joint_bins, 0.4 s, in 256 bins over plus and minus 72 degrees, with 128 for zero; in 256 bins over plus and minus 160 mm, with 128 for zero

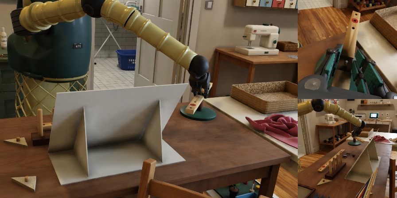R joints 109 -4 32 55 21 -66 73, 877 207 111, -31 68 -67, 91 41 0, 34. Torso joints 577. Camera 1693 -1020 567, -64 69 -33, 71 70 8

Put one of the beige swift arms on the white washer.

128 128 128 128 128 128 128 118 128
